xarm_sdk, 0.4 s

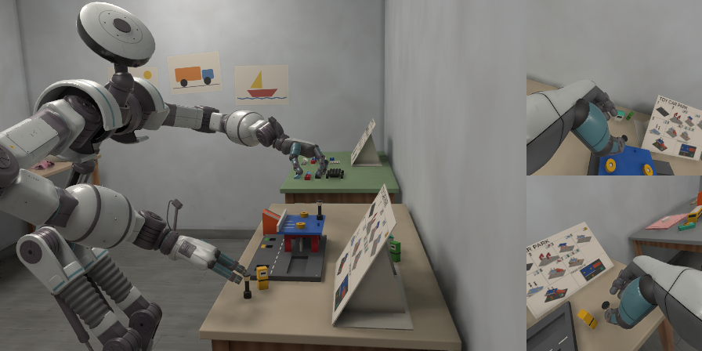R 539 -315 88, 59 52 -61, 66 -75 0, 33, tips 22 31 153, 30 85 155, 6 84 154. L 704 220 253, 21 -78 -59, -97 -26 0, 50, tips 21 -23 153, 30 -93 155, 6 -93 155. Base. Camera 849 -1588 601, -17 97 -20, 99 16 -4
right.set_servo_cartesian([539.2, -314.8, 88.3, -179.9, -52.3, 41.2])
right.set_gripper_position(237)
right.move_thumb(21.5, 30.9, 153.4)
right.move_index(30.1, 84.5, 154.9)
right.move_middle(6.1, 84.4, 154.1)
left.set_servo_cartesian([703.7, 219.9, 252.7, -179.8, -54.0, -75.0])
left.set_gripper_position(357)
left.move_thumb(21.2, -22.6, 153.3)
left.move_index(29.7, -92.7, 154.8)
left.move_middle(5.9, -93.3, 154.6)
base.move(0.0, 0.0, 0.0)

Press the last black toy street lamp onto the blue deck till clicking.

right.set_servo_cartesian([547.4, -308.1, 74.3, -179.9, -52.2, 40.7])
right.move_thumb(21.4, 31.1, 153.6)
right.move_index(30.1, 84.7, 154.6)
right.move_middle(6.1, 84.2, 153.7)
left.set_servo_cartesian([704.4, 220.0, 252.4, -179.9, -54.1, -74.9])
left.set_gripper_position(354)
left.move_index(29.6, -92.8, 154.8)
left.move_middle(6.0, -93.6, 154.6)
base.move(0.0, 0.1, 0.0)
